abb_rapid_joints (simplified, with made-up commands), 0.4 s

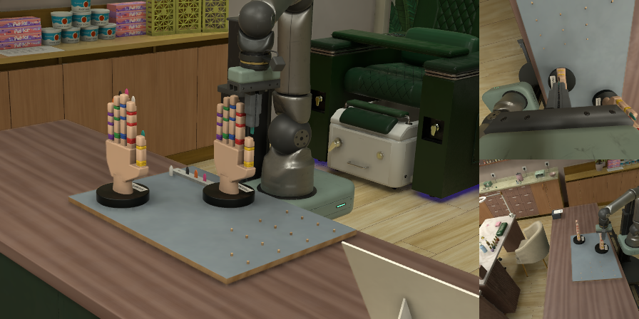R joints 102 -1 41 101 0 81 -53, 236 -340 220, -1 0 -100, -12 -99 0, 1. Torso joints 318. Base. Camera 1435 -1541 670, -68 66 -30, 69 72 3
MoveAbsJ [101.7,-0.8,41.4,100.5,0.1,80.6,-53.1], v10, fine, tool0;
g_MoveTo 1.2;
Set_torso [317.7];
Set_base [0.0,0.0,0.0];

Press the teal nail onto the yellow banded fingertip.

MoveAbsJ [101.6,-0.6,41.4,100.9,0.0,80.2,-53.1], v10, fine, tool0;
g_MoveTo 0.2;
